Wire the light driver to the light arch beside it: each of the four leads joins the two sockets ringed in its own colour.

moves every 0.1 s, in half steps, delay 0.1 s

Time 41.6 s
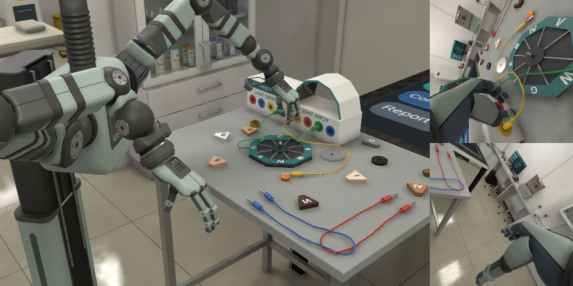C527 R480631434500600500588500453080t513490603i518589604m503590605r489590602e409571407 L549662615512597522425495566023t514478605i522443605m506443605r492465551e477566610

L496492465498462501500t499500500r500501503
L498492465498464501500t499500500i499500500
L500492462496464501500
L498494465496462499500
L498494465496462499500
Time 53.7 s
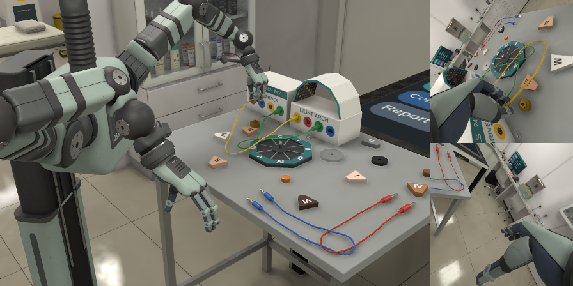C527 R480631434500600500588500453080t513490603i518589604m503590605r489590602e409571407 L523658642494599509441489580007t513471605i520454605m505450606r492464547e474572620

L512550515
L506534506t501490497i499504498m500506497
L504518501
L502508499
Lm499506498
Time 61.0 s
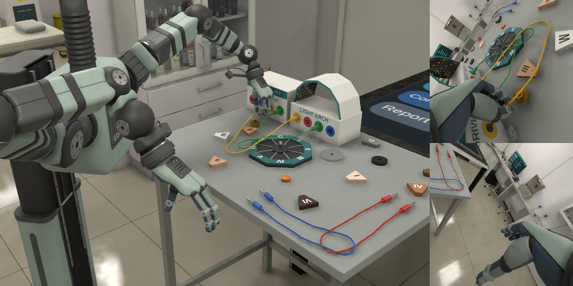C527 R480631434500600500588500453080t513490603i518589604m503590605r489590602e409571407 L528670644495599510439489579007t514472605i520454606m505450606r492464547e477584625

L496498495t499488497i499505498
L492498494t499489497
L490494495
L490490497
L493490498499500503500
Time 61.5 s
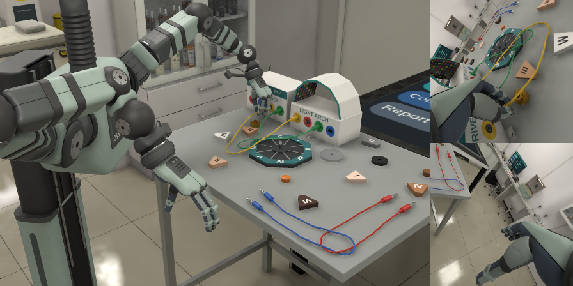C527 R480631434500600500588500453080t513490603i518589604m503590605r489590602e409571407 L527669644495599510439490579007t514472605i520454606m505450606r492464547e477583624

L494490500
hold
L496496501
hold
hold
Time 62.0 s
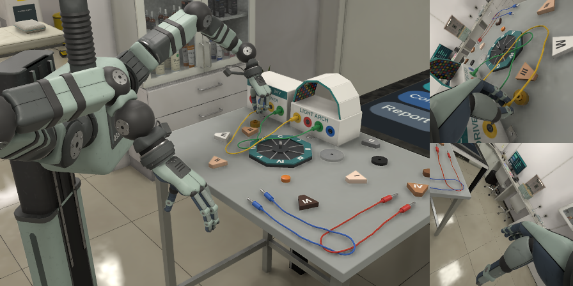C527 R480631434500600500588500453080t513490603i518589604m503590605r489590602e409571407 L526668644494599509439489579007t514472605i520454606m505450606r492464547e476582624

hold
L500496500
L501496502
L504498505
L506498504
L506498504
L504498505
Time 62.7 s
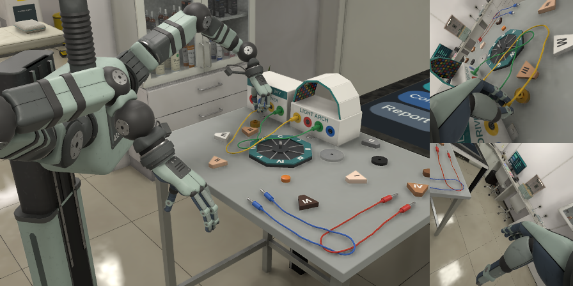C527 R480631434500600500588500453080t513490603i518589604m503590605r489590602e409571407 L527668645494599509440489579007t514472605i520454606m505450606r492464547e476583625

L506498504
L506498504
L503498503
hold
hold
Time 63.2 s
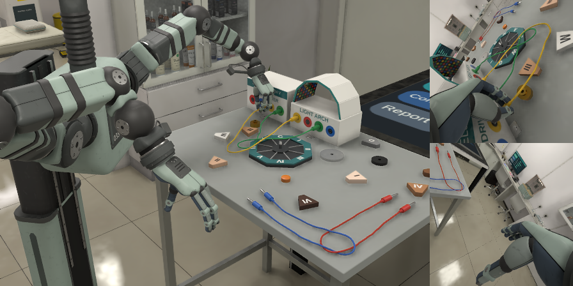C527 R480631434500600500588500453080t513490603i518589604m503590605r489590602e409571407 L529668646494599509439489579007t514472605i520454606m505450606r492464547e475585627

L499498498501500497500t500487496i499506498m500508497
L503500501504496494500t500481493i498509496m500510495
L506502504508494491500
L508502506506496492500t500480493m499510495
L510500509504498492500t500478491i497510496m499511494
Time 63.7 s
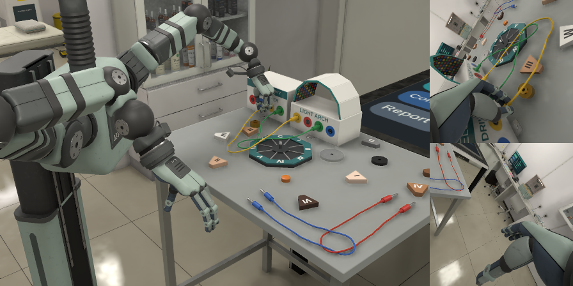C527 R480631434500600500588500453080t513490603i518589604m503590605r489590602e409571407 L530668647498599512437489577007t515472605i520454605m506451606r492464547e476584625

L511500513506500492500t500476490i497511496m499512494
L508498512509502490500t501474489i497512495m499513493
L508498512511502488500
L511496513510500486500
L513498514510500486500
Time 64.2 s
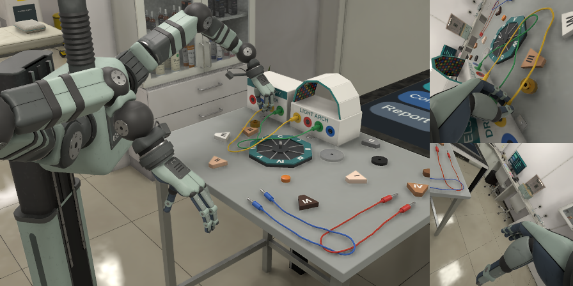C527 R479631434500600500588500453080t513490603i518589604m503590605r489590602e409571407 L531668648506598518437490577006t516471605i521454606m506450606r492464547e477583624

L517500518511502488500
L519500519511502488500
L519500517508500491500
hold
hold
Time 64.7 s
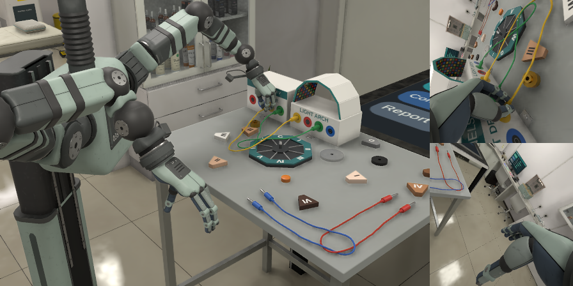C527 R480631434500600500588500453080t513490603i518589604m503590605r489590602e409571407 L534669650513596523437490577006t517471605i522453606m506450606r492464547e478582622

L510500511502500495500
hold
hold
hold
Le490496508
Le480492515
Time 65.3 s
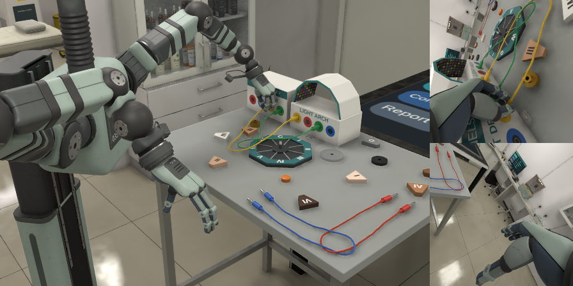C527 R479631434500600500588500453080t513490603i518589604m503590605r489590602e409571407 L534669650515596524437490577006t517471605i522453606m506450606r492464547e478582622

Le475492519
Lt499481492i497510496m499510495e476492517
L501500502t499493498i499503499m499504499
L491500492501498497500t500501500i500499500m500499500
L489500491
